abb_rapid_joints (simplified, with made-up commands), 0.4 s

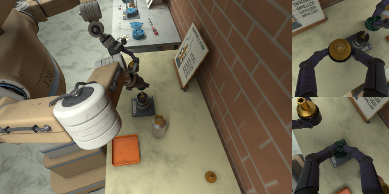R joints 119 33 -117 119 -39 -10 -144, 454 -98 879, 41 45 -79, 74 -67 0, 9, tips 0 -13 145, 0 12 146. L joints 98 22 -91 117 -64 -30 -129, 451 33 873, 52 -42 -75, -62 -78 0, 46, tips 0 31 145, 0 -32 146. Torso joints 380. Base. Camera 330 -599 1443, 17 59 -79, 95 -31 -3
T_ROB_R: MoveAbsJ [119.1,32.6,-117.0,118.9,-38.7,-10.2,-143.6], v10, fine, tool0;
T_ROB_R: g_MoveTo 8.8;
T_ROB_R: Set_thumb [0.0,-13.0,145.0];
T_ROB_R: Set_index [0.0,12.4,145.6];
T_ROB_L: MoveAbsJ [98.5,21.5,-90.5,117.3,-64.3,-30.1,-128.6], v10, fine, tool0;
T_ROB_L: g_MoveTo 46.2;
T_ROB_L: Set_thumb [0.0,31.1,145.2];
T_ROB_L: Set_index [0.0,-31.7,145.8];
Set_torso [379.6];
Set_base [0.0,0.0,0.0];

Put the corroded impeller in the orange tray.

T_ROB_R: MoveAbsJ [121.2,32.6,-117.1,126.1,-44.3,-17.8,-129.2], v80, fine, tool0;
T_ROB_R: g_MoveTo 0.0;
T_ROB_R: Set_thumb [0.0,17.1,126.1];
T_ROB_R: Set_index [0.0,-31.2,113.5];
T_ROB_L: MoveAbsJ [98.5,21.5,-90.5,117.4,-64.4,-30.1,-128.5], v10, fine, tool0;
T_ROB_L: g_MoveTo 31.5;
T_ROB_L: Set_thumb [0.0,-4.3,130.5];
T_ROB_L: Set_index [0.0,17.6,120.9];
